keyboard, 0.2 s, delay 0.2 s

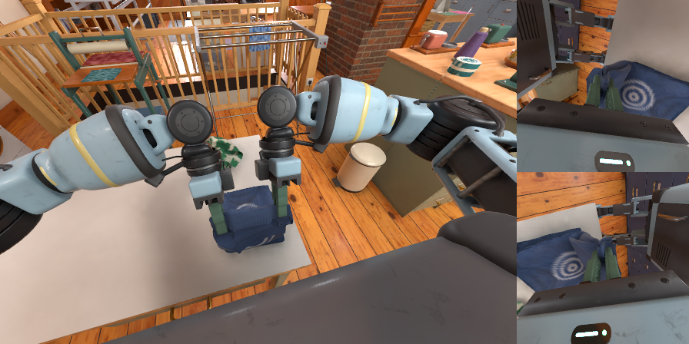R 47 354 192, 8 84 -53, 25 -54 -81, 10. L -77 357 156, 18 84 -51, -19 53 83, 11. Base. Head -15 50. Camera 1315, 0 77 64, 100 0 0

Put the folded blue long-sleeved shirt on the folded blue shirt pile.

R> a5 f10 w18 j1 x5 L> a5 f10 w18 x4
